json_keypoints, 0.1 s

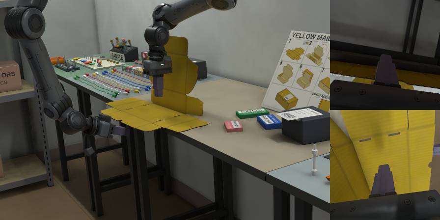R 261 93 904, -6 1 -100, -97 23 6, 0. L 128 138 789, 90 -22 -37, 23 97 0, 0. Base. Camera -969 -1135 1327, 69 67 -27, 68 -73 -7
{"right": {"points": [268.0, 91.6, 1023.8, 270.8, 90.4, 903.4, 251.4, 94.9, 904.5]}, "left": {"points": [19.2, 163.5, 833.2, 129.9, 147.3, 788.6, 125.2, 127.8, 788.6]}, "base": [0.0, 0.0, 0.000]}

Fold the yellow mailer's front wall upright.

{"right": {"points": [267.1, 91.1, 1017.8, 270.8, 89.9, 897.3, 249.4, 94.9, 898.6]}, "left": {"points": [19.0, 163.7, 833.3, 129.6, 147.5, 788.7, 124.9, 128.0, 788.6]}}
